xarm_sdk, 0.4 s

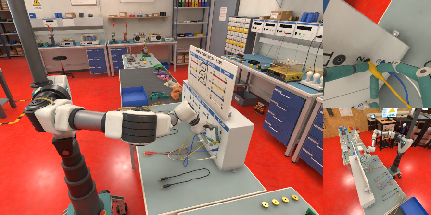R 773 -191 967, 62 -1 -78, -78 1 -62, 16, tips 0 -22 200, 10 0 197, -10 0 198. Base. Camera 285 -882 1619, 24 85 -48, 96 -27 -1
arm.set_servo_cartesian([773.2, -191.3, 967.1, -141.5, 0.1, -90.7])
arm.set_gripper_position(77)
arm.move_thumb(0.0, -22.4, 199.6)
arm.move_index(9.9, 0.3, 197.3)
arm.move_middle(-10.5, -0.2, 197.8)
base.move(0.0, 0.0, 0.0)

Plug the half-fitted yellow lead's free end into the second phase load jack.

arm.set_servo_cartesian([776.5, -191.8, 968.0, -134.8, -0.4, -91.2])
arm.set_gripper_position(70)
arm.move_thumb(0.0, -18.4, 199.6)
arm.move_index(11.9, 6.3, 199.3)
arm.move_middle(-10.5, 5.9, 199.8)
base.move(0.1, 0.1, 0.0)
